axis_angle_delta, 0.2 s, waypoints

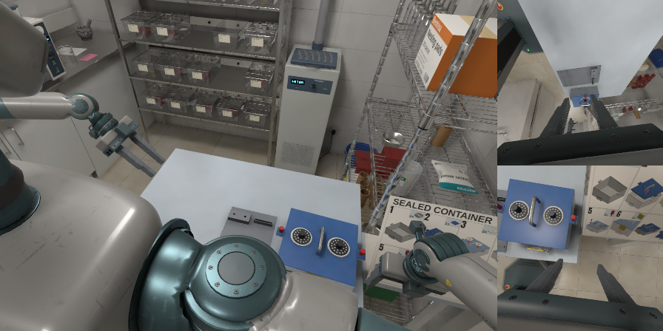R 356 -562 198, 21 -1 -98, -4 -100 0, 84. L 494 157 313, 1 -71 -71, 100 2 0, 50. Base. Camera -52 -285 912, 71 19 -68, 27 -96 2

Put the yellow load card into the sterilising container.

done
